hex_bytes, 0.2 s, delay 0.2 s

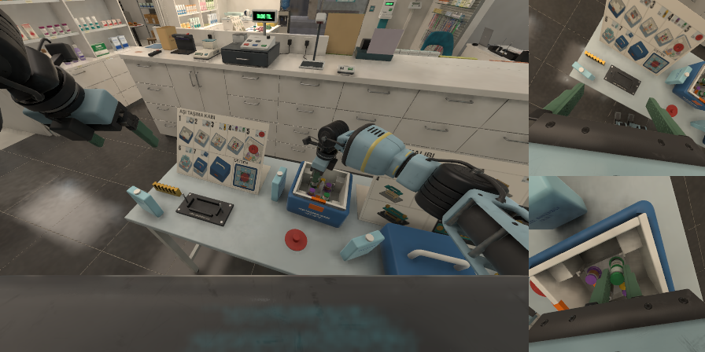R 210 521 479, -3 100 3, 56 -1 83, 23. L -299 224 313, 0 91 42, 100 0 -1, 110. Base. Head 0 47. Camera 621, 0 73 68, 100 0 0

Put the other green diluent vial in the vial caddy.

7F780483C800800800D8B800800800800800800000800800800800800
